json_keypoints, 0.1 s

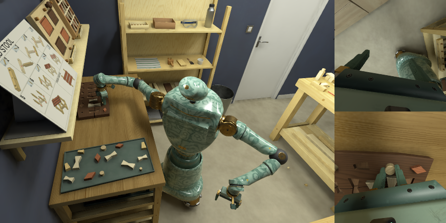R 130 -694 912, 0 0 -100, 53 85 0, 26. L 347 383 701, 0 0 -100, 0 -100 0, 110. Base. Camera 1039 207 1869, -71 -28 -64, -43 90 8
{"right": {"points": [129.8, -693.7, 1032.2, 117.9, -713.2, 912.2, 142.3, -674.3, 912.3]}, "left": {"points": [347.5, 383.1, 821.0, 347.5, 318.0, 701.1, 347.4, 448.0, 701.0]}, "base": [0.0, 0.0, 0.000]}

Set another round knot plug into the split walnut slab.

{"right": {"points": [129.2, -693.4, 1030.9, 114.4, -716.9, 910.9, 144.6, -669.9, 910.9]}, "left": {"points": [347.9, 382.8, 821.1, 347.9, 317.8, 701.1, 347.7, 447.8, 701.1]}, "base": [0.1, 0.1, 0.001]}
